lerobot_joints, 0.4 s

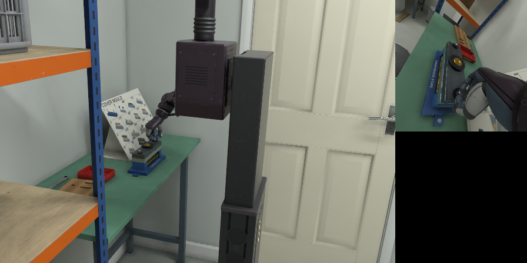R joints 21 62 -34 51 115 -67 -99, 395 -457 93, 0 0 -100, 50 87 0, 5, tips 14 27 91, 15 52 91, 5 36 62, -8 34 56, -18 32 50. Torso joints 811. Base. Camera -247 1107 663, 25 -92 -30, -96 -28 4
{"j1.pos": 21.3, "j2.pos": 62.3, "j3.pos": -34.2, "j4.pos": 51.0, "j5.pos": 115.4, "j6.pos": -66.9, "j7.pos": -99.2, "grip.pos": 6, "thumb_x.pos": 14.3, "thumb_y.pos": 27.1, "thumb_z.pos": 90.7, "index_x.pos": 14.9, "index_y.pos": 51.9, "index_z.pos": 91.5, "middle_x.pos": 5.4, "middle_y.pos": 36.5, "middle_z.pos": 62.3, "ring_x.pos": -8.5, "ring_y.pos": 33.6, "ring_z.pos": 55.5, "little_x.pos": -17.6, "little_y.pos": 32.4, "little_z.pos": 50.2, "t1.pos": 811.4, "forward.pos": 0.0, "left.pos": 0.0, "turn_left.pos": 0.0}

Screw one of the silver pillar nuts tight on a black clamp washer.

{"j1.pos": 15.5, "j2.pos": 64.9, "j3.pos": -32.3, "j4.pos": 57.3, "j5.pos": 117.4, "j6.pos": -58.3, "j7.pos": -89.9, "grip.pos": 0, "thumb_x.pos": 14.5, "thumb_y.pos": 31.3, "thumb_z.pos": 87.8, "index_x.pos": 16.5, "index_y.pos": 43.5, "index_z.pos": 89.1, "middle_x.pos": 5.4, "middle_y.pos": 36.5, "middle_z.pos": 57.5, "ring_x.pos": -8.5, "ring_y.pos": 33.6, "ring_z.pos": 52.1, "little_x.pos": -16.9, "little_y.pos": 32.5, "little_z.pos": 46.7, "t1.pos": 811.5, "forward.pos": 0.0, "left.pos": 0.0, "turn_left.pos": 0.0}
